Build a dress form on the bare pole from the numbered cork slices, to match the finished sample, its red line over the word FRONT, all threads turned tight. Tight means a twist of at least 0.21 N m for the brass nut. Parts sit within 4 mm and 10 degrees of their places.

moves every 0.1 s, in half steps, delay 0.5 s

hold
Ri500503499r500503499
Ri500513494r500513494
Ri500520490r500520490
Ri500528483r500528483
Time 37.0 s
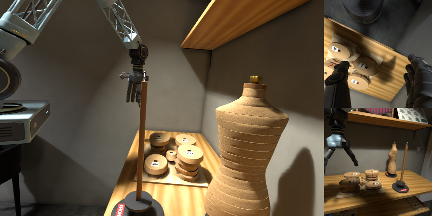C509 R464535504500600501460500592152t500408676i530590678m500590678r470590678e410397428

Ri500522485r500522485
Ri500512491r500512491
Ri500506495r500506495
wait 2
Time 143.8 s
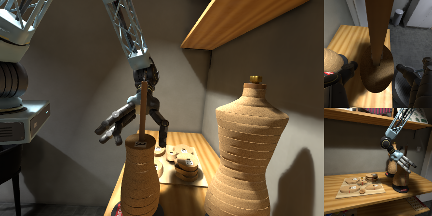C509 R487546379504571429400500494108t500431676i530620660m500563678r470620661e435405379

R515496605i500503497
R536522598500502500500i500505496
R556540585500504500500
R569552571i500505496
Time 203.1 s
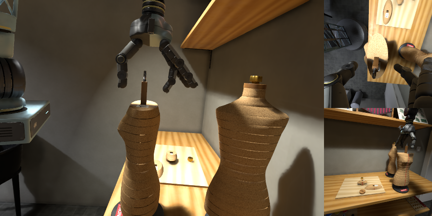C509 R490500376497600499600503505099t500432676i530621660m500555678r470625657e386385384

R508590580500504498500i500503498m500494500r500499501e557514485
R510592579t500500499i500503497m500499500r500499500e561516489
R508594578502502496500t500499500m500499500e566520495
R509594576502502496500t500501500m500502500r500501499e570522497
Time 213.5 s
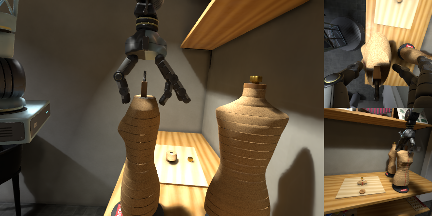C509 R489512375503600500600497506083t500446676i530611667m500552678r470616664e388386383

R514434545500502500500t500503500m500496500r500504496
R523486569m500501500r500503497
R528534583500502502500i500504496
R530562589r500503497
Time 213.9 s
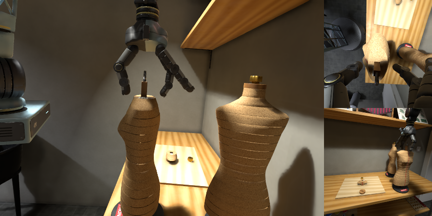C509 R489504375503600500600497506082t500446676i530624657m500552678r470621660e384385385

R530566591502502500500i500505496r500503497
R526564591i500505496r500503497
R526566591500502496500i500503497r500503497
R528568589i500500499r500503497e566518491
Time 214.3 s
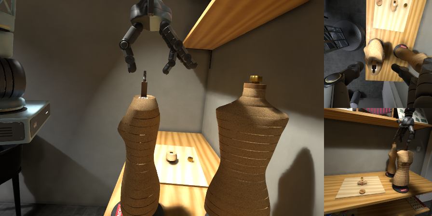C509 R491491383503600500600497505075t500449676i530621660m500548678r470620661e380384388

R526568587500502498500
R526568585502502498500i500503497r500505496
R526570585i500503497r500506495
R524574583502502496500i500503497r500505496
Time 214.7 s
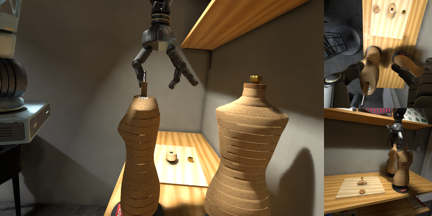C509 R497503401502600500600498503075t500450676i530625657m500548678r470618663e392386386

R524576581i500503497r500505496
R524578577i500503497r500505496
R524580577500502498500i500503497r500505496
R523584575e577544534
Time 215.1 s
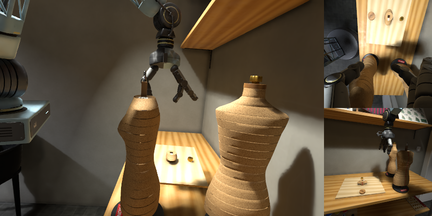C509 R503517419503600499600497502075t500450676i530621661m500548678r470616664e407391385

R521586573500502496500i500503497e574546535
R521586569i500503497r500502498
R521586567i500503497
R521588567
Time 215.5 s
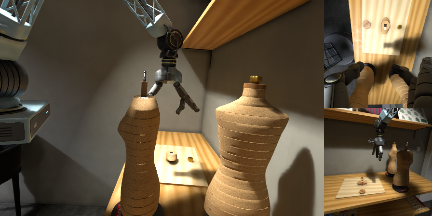C509 R508532436504600500600496501075t500450676i530619662m500548678r470622660e423398389

R521590565500502496500i500505496
R521588565i500506495
R519584563i500505496
R516574551i500505496
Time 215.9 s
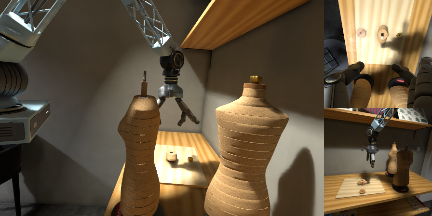C509 R512550451504600499600496499075t500450676i530617664m500548678r470623659e439407397

R511562533i500505496e533544532
R507536516i500505496
hold
hold
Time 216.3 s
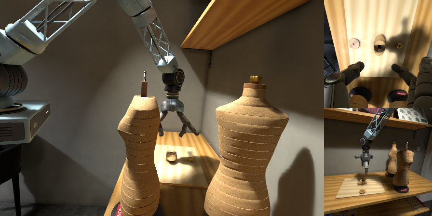C509 R517568464505600499600495498075t500450676i530618663m500548678r470623659e452419409

Ri500502498
hold
R500520498500502500500
R502554494
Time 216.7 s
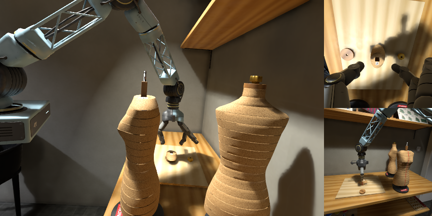C509 R519580472505600499600495498075t500450676i530623659m500548678r470623659e459429416

R504576494500502500500t500503500i500502498m500497500r500502498
R502568496t500505500m500495500
R498544500t500508500m500492500
R498524498t500510500i500502498m500490500r500502498
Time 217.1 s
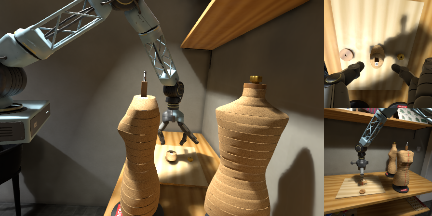C509 R519580472506600500600494498075t500450676i530623659m500548678r470623659e459429416

R500510500t500512500m500489500
R500502500t500502500i500502498m500496500r500502498
Rt500507499i500499500m500490498r500499500
Rt500511497i500496503m500481495r500496503
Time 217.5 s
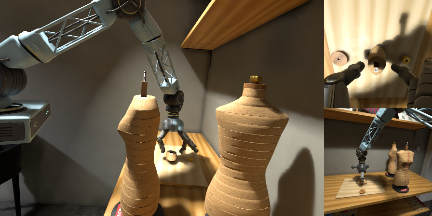C509 R520592472506600500600494497071t500451676i530623659m500546678r470623659e463436420

Rt500515496i500494505m500477494r500494505
Ri500495504r500495504
Rt500516497i500496503m500477494r500496503
Ri500496503r500496503
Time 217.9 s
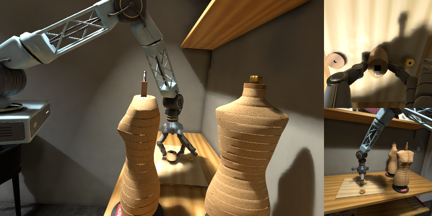C509 R520596472506600500600494497054t500460676i530622660m500538678r470622660e464437421

Ri500496503r500496503
R500496500
R500478500
R500454498
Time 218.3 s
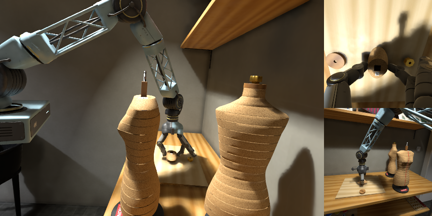C509 R520596472506600500600494497051t500461675i530613667m500536677r470613667e464437421

R498424492e473456469
R495406484e464444456
R492400466
R484402451
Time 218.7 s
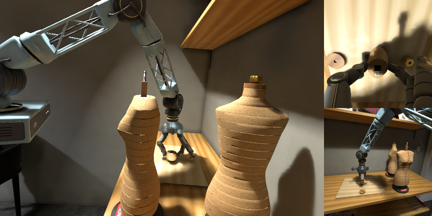C509 R520595472506600500600494497051t500462676i530609670m500536677r470609670e464437421

R481406439500498502500
R479408435500498502500
R481410433500498502500
R481410435500498502500
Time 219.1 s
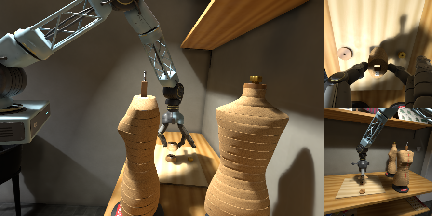C509 R519580469507600500600493497051t500462676i530609670m500536677r470609670e459429415

R481410433e436446445
R479410433500498502500e432450449
R479410433e428452455
R479410433500498502500e426456463
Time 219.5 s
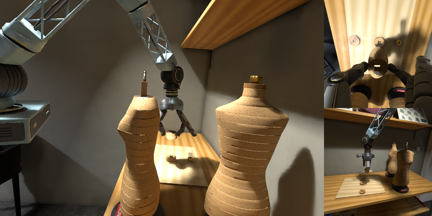C509 R515561457507600500600493498051t500462676i530609670m500536677r470609670e447415405

R481410435e423458468
R481410435500498502500e423462474
R481410433
R481410433498498502500
